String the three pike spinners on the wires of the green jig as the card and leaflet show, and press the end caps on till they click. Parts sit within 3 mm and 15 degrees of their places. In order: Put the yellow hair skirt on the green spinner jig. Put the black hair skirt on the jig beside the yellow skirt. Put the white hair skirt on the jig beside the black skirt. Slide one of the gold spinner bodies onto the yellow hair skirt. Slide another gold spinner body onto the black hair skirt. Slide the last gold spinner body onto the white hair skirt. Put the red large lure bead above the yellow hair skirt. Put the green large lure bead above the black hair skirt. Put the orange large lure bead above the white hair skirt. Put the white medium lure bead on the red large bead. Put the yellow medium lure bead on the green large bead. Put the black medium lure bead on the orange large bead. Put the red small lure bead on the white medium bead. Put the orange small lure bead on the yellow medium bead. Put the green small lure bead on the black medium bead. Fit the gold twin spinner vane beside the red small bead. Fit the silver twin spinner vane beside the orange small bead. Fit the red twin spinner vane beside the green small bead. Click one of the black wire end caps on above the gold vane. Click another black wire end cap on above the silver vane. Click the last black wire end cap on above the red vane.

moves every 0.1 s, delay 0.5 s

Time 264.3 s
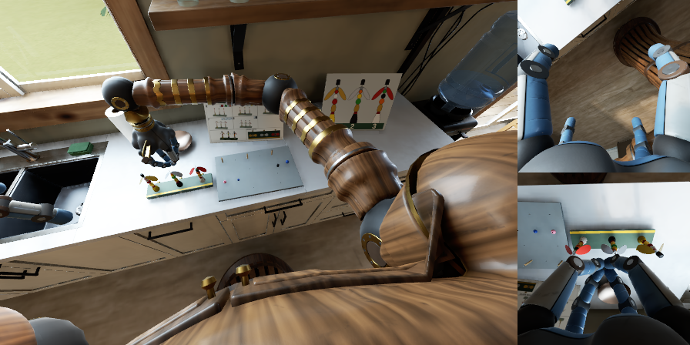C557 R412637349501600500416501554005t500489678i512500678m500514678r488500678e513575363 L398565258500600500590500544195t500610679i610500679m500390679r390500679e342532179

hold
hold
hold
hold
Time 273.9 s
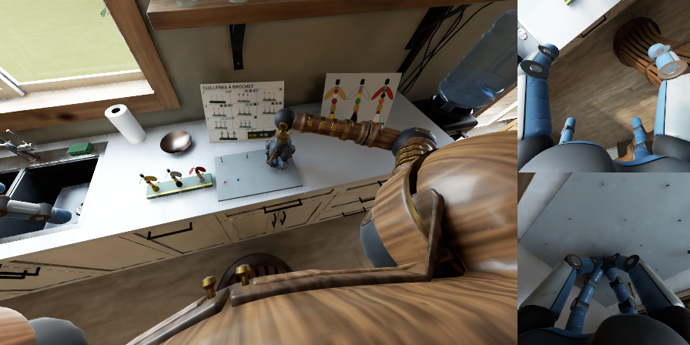C557 R525678377500600500470500595009t500486679i514500680m500514680r485500679e622602340 L397565258500600500590500544195t500610679i610500679m500390679r390500679e341532179

R501492499r533500475
R500486499e500491504
R500482499e500488505
R498476499
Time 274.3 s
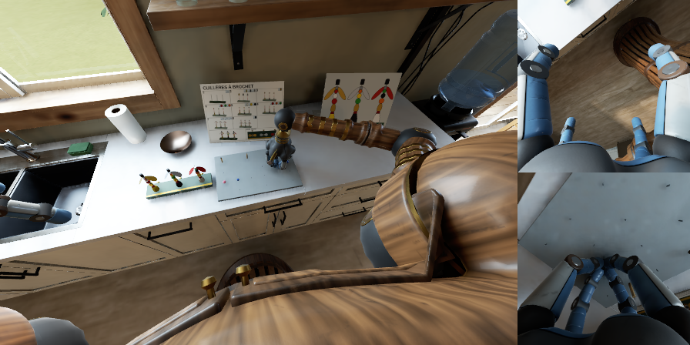C557 R525679376500600500470500595005t500488678i512500678m500512678r488500678e622602339 L397565258500600500590500544195t500610679i610500679m500390679r390500679e341532179

R493469497500499500500
R483470495500498500500
R471476492500497500500
R461482489500495499500e468492526
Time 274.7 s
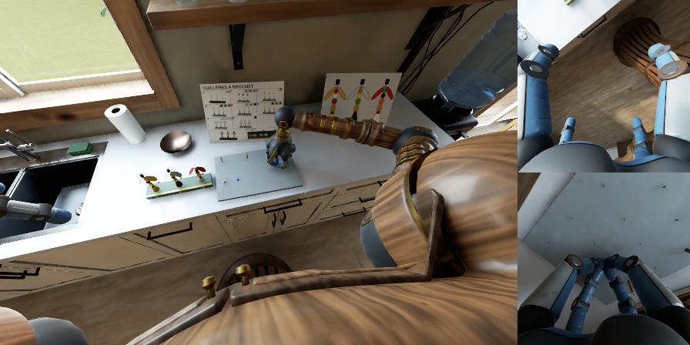C557 R525675377500600500470500595005t500488678i512500678m500512678r488500678e623599340 L397565258500600500590500544195t500610679i610500679m500390679r390500679e341532179

R455485488500494500500e461491528
R452485488500495500500e459495526
R453485487500495500500e456495524
R454485487500494500500e455494522
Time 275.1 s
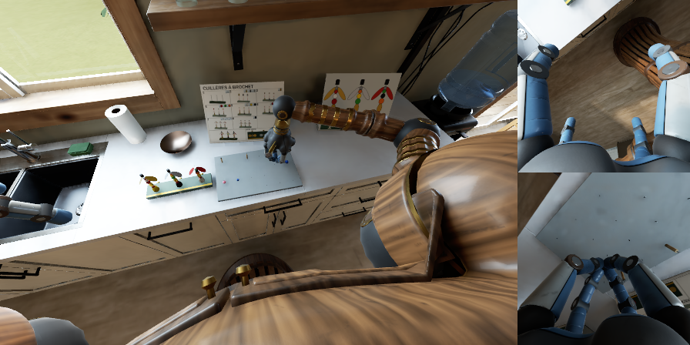C557 R519663375500600500468500595005t500488678i512500678m500512678r488500678e617595346 L397565258500600500590500544195t500610679i610500679m500390679r390500679e340532179

R454486487500494501500e455494519
R453486487500495501500e454493517
R454486487500495501500e452491515
R454485488500494501500
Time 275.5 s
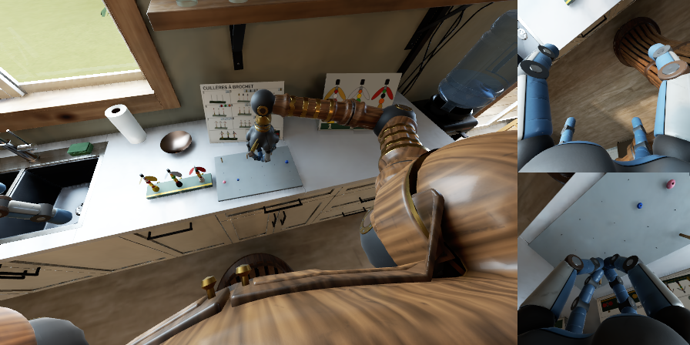C557 R499656370501600500461500592005t500488678i512500678m500512678r488500678e599592358 L397565258500600500590500544195t500610679i610500679m500390679r390500679e341532179

R454485488500494501500
R455486487500495501500
R455486487500495501500e452489505
R458487488500495501500
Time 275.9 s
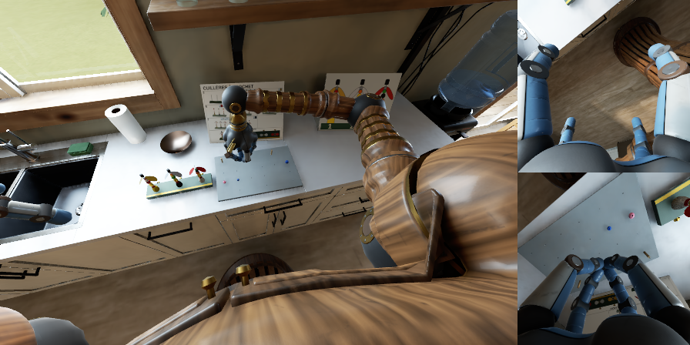C557 R475649364501600500452500588005t500488678i512500678m500512678r488500678e578588366 L397565258500600500590500544195t500610679i610500679m500390679r390500679e341532179

R462488490501495501500
R467492491501496501500
R471495491500496501500
R476499493500497501500i466501473r533499475e473497497
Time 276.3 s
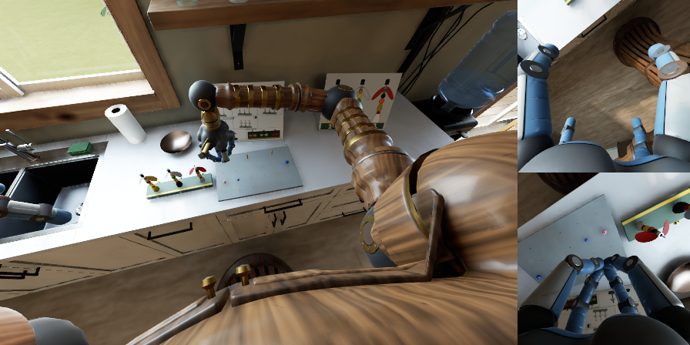C557 R457643359501600500446501584005t500488678i512500678m500512678r488500678e557584369 L398565258500600500590500544195t500610679i610500679m500390679r390500679e341532179

R483504495e480499497
R490507496e489501498
R496507498500499501500e496502499
R500505499e498504499
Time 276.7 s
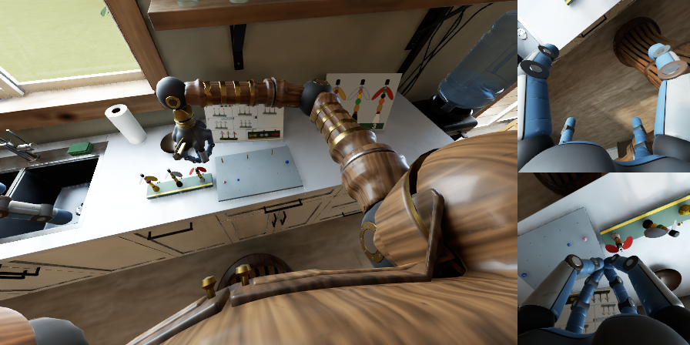C557 R440639355501600500440500580005t500488678i512500678m500512678r488500678e541581369 L398565258500600500590500544195t500610679i610500679m500390679r390500679e342532179

hold
hold
hold
R502503499
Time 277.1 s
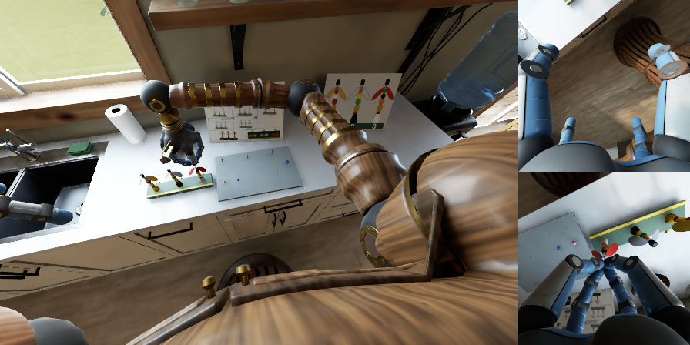C557 R433641353500600500438500579005t500488678i512500678m500512678r488500678e535581368 L398565258500600500590500544195t500610679i610500679m500390679r390500679e342532179

R502507499
R502508499
R502508499
R502509499
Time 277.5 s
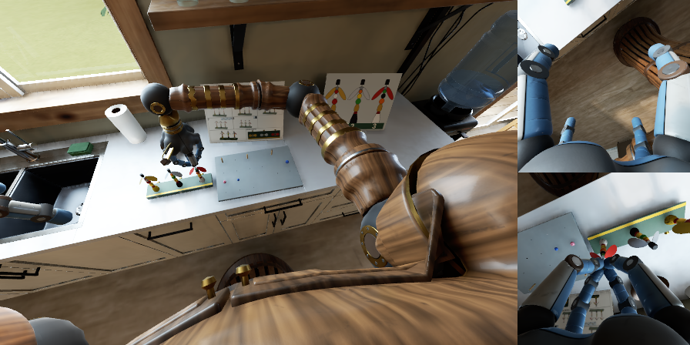C557 R432642353500600500438500578005t500488678i512500678m500512678r488500678e535582368 L398565258500600500590500544195t500610679i610500679m500390679r390500679e341532179

R501510499
R501506499
R501505499
hold
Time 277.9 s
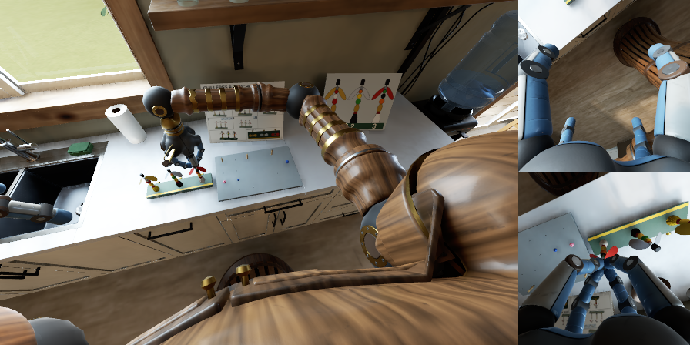C557 R433646353500600500438500578005t500488678i512500678m500512678r488500678e536584368 L398565258500600500590500544195t500610679i610500679m500390679r390500679e341532179

hold
hold
R501500499
R501497499
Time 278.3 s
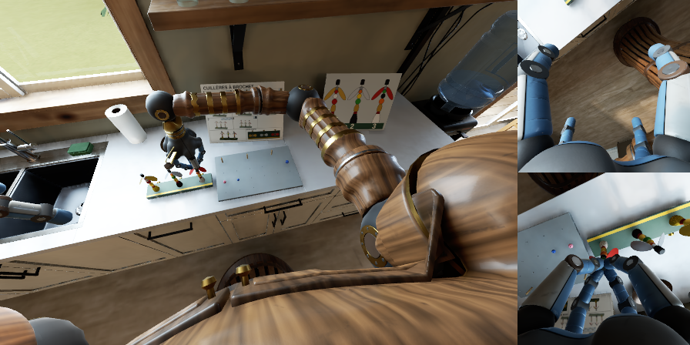C557 R432648354500600500438500578005t500488677i512500678m500512678r488500678e536585368 L398565258500600500590500544195t500610679i610500679m500390679r390500679e341532180

R501496499
hold
hold
Rt500517489i474501482m500474482r526500482
Rt500506497i491500495m500490495r509500495
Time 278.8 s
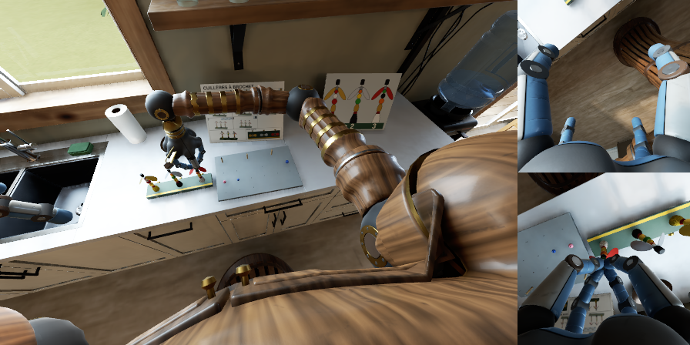C557 R433647353500600500438500578005t500488678i512500678m500512678r488500678e536585368 L398565258500600500590500544195t500610679i610500679m500390679r390500679e341532179

Rt500499500i501500500m500501500r499500500
Rt500499500
Rt500499499i501500499m500501499r499500499
Rt500498499i502500499m500501499r499500499
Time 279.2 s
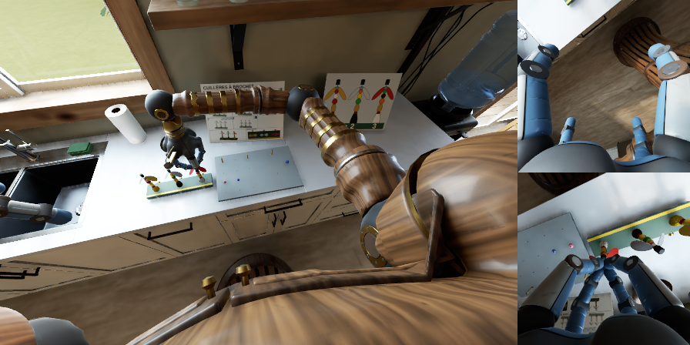C557 R433647353500600500438500578005t500488678i512500678m500512678r487500678e536585367 L398565258500600500590500544195t500610679i610500679m500390679r390500679e342532179

Rt500494499i506500499m500506499r495500499
Rt500488501i512500501m500514500r487500500
Rt500484501i517500501m500517501r483500500
Rt500482501i519500501m500519501r481500501
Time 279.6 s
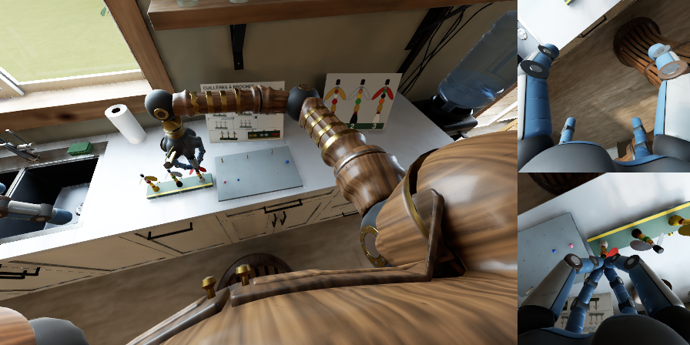C557 R433647353500600500438500578010t500485678i514500678m500515679r485500679e536585368 L398565258500600500590500544195t500610679i610500679m500390679r390500679e341532179

Rt500482500i520500501m500519501r481500501
Ri515500501
Rt500493500
hold
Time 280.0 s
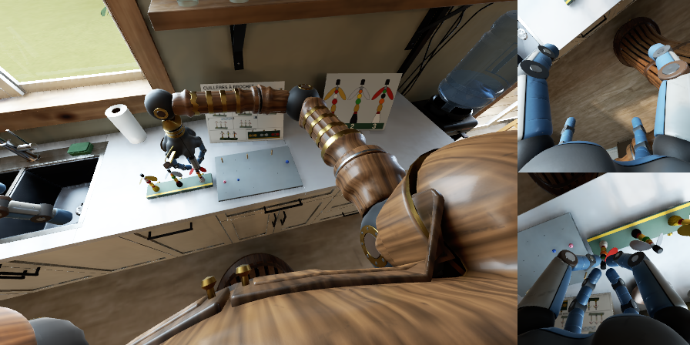C557 R433646353500600500438500578032t500474678i524500678m500525678r475500678e536585368 L398565258500600500590500544195t500610679i610500679m500390679r390500679e341532179

R502498499
R502489499
R502478499e498487502
R507471497500497500500e500483503
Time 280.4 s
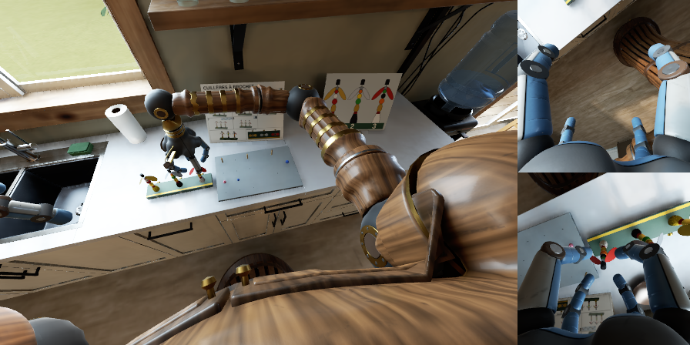C557 R433647353500600500438500578068t500456678i544500679m500543679r457500679e536585368 L398565258500600500590500544195t500610679i610500679m500390679r390500679e341532179

R513470494500494500500e507483504
R522478490500488500500
R529489487500483500500
R532495486500482500500
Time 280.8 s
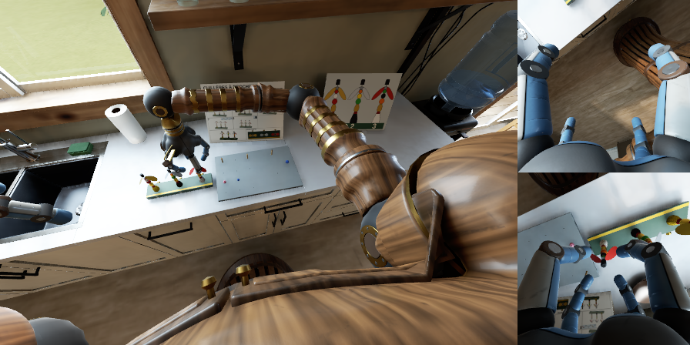C557 R433642353500600500438500578069t500455679i545500679m500544679r456500679e536582368 L398565258500600500590500544195t500610679i610500679m500390679r390500679e341532179

R532497486500482499500
R531498486499481499500e523493502
R531498485499481499500e525480503
R532498485500482499500e525482502
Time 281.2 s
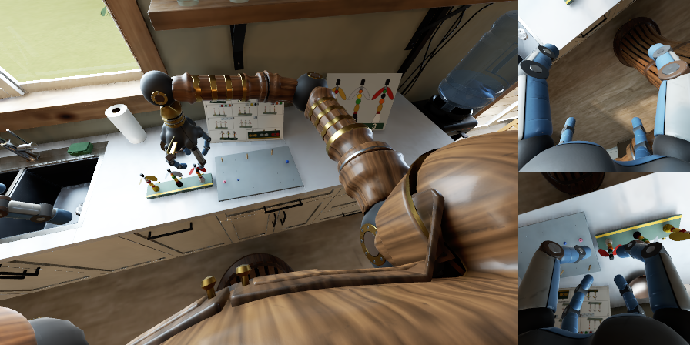C557 R443632349499600501423499563069t500455679i545500679m500544679r456500679e543577370 L398565258500600500590500544195t500610679i610500679m500390679r390500679e342532179

R532498485499482499500e524494500
R532498485499481499500e524500499
R531498486499482500500e524499498
R528498488499484500500e523499498
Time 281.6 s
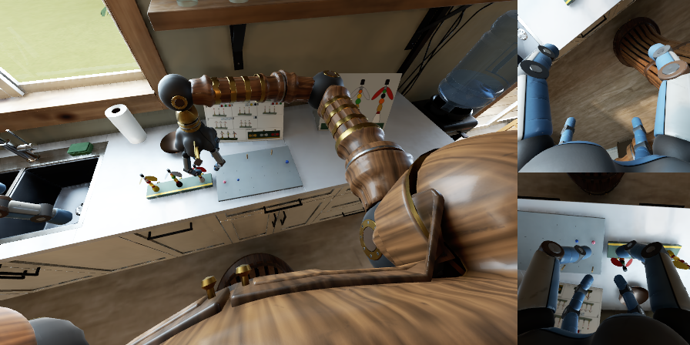C557 R455632343500600501409499542069t500455679i545500679m500544679r456500679e554573371 L398565258500600500590500544195t500610679i610500679m500390679r390500679e341532179

R522498490500488499500e517501499
R512499494500493499500
R504499498
hold
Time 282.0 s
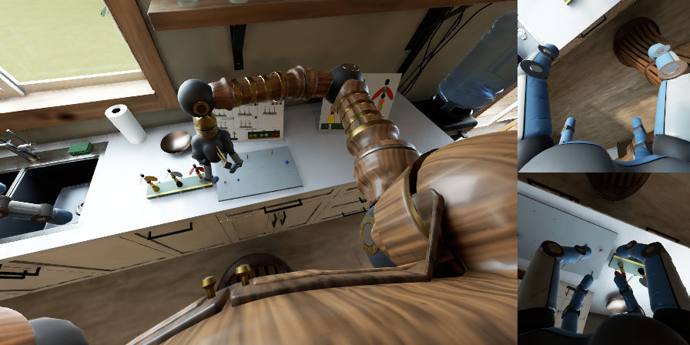C557 R468631337500600500401499515069t500455679i545500679m500544679r456500679e566571371 L398565258500600500590500544195t500610679i610500679m500390679r390500679e341532179

hold
hold
hold
hold
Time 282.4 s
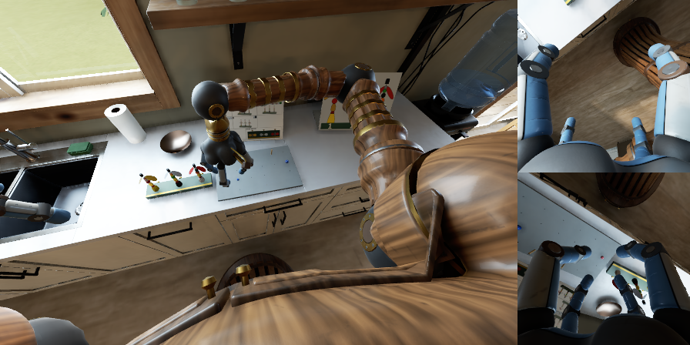C557 R473630335500600500400500502069t500455679i545500679m500544679r456500679e570571370 L397564258500600500590500544195t500610679i610500679m500390679r390500679e341532179

hold
R502500499
hold
hold
